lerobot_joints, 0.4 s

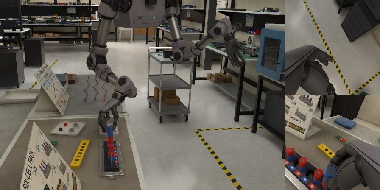R joints -16 11 92 -32 -77 129, 321 -466 117, 34 -13 -93, -35 -94 0, 19, tips 15 30 124, 22 65 125, 5 64 126, -12 43 56, -28 40 51. L joints 17 0 114 -21 -106 141, 526 349 389, 81 -4 -58, 45 -61 66, 96, tips 15 12 123, 26 -105 124, 5 -106 125, -16 -106 122, -40 -102 103. Torso joints 766. Base. Camera 1371 -1272 672, -69 67 -29, 69 72 2
{"right_j1.pos": -16.0, "right_j2.pos": 11.1, "right_j3.pos": 92.1, "right_j4.pos": -32.4, "right_j5.pos": -76.7, "right_j6.pos": 129.0, "right_grip.pos": 20, "right_thumb_x.pos": 15.3, "right_thumb_y.pos": 30.0, "right_thumb_z.pos": 124.1, "right_index_x.pos": 22.1, "right_index_y.pos": 64.9, "right_index_z.pos": 125.3, "right_middle_x.pos": 5.0, "right_middle_y.pos": 63.7, "right_middle_z.pos": 125.7, "right_ring_x.pos": -11.8, "right_ring_y.pos": 42.6, "right_ring_z.pos": 55.8, "right_little_x.pos": -27.7, "right_little_y.pos": 40.0, "right_little_z.pos": 50.7, "left_j1.pos": 17.2, "left_j2.pos": -0.2, "left_j3.pos": 113.8, "left_j4.pos": -20.5, "left_j5.pos": -106.2, "left_j6.pos": 141.4, "left_grip.pos": 100, "left_thumb_x.pos": 15.0, "left_thumb_y.pos": 12.0, "left_thumb_z.pos": 123.1, "left_index_x.pos": 25.9, "left_index_y.pos": -105.4, "left_index_z.pos": 124.4, "left_middle_x.pos": 5.0, "left_middle_y.pos": -106.2, "left_middle_z.pos": 125.3, "left_ring_x.pos": -16.1, "left_ring_y.pos": -106.4, "left_ring_z.pos": 121.7, "left_little_x.pos": -39.7, "left_little_y.pos": -102.1, "left_little_z.pos": 103.2, "t1.pos": 765.8, "forward.pos": 0.0, "left.pos": 0.0, "turn_left.pos": 0.0}

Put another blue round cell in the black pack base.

{"right_j1.pos": -15.0, "right_j2.pos": 10.2, "right_j3.pos": 86.7, "right_j4.pos": -34.1, "right_j5.pos": -72.9, "right_j6.pos": 131.5, "right_grip.pos": 5, "right_thumb_x.pos": 16.3, "right_thumb_y.pos": 40.5, "right_thumb_z.pos": 121.2, "right_index_x.pos": 22.1, "right_index_y.pos": 60.0, "right_index_z.pos": 124.1, "right_middle_x.pos": 5.0, "right_middle_y.pos": 57.8, "right_middle_z.pos": 123.6, "right_ring_x.pos": -11.6, "right_ring_y.pos": 42.2, "right_ring_z.pos": 55.8, "right_little_x.pos": -27.4, "right_little_y.pos": 39.8, "right_little_z.pos": 51.1, "left_j1.pos": 17.1, "left_j2.pos": -0.1, "left_j3.pos": 113.8, "left_j4.pos": -20.4, "left_j5.pos": -106.2, "left_j6.pos": 141.4, "left_grip.pos": 100, "left_thumb_x.pos": 15.0, "left_thumb_y.pos": 11.9, "left_thumb_z.pos": 123.1, "left_index_x.pos": 25.9, "left_index_y.pos": -105.4, "left_index_z.pos": 124.4, "left_middle_x.pos": 5.0, "left_middle_y.pos": -106.2, "left_middle_z.pos": 125.3, "left_ring_x.pos": -16.1, "left_ring_y.pos": -106.4, "left_ring_z.pos": 121.6, "left_little_x.pos": -39.7, "left_little_y.pos": -102.0, "left_little_z.pos": 103.2, "t1.pos": 765.9, "forward.pos": 0.0, "left.pos": 0.0, "turn_left.pos": 0.0}
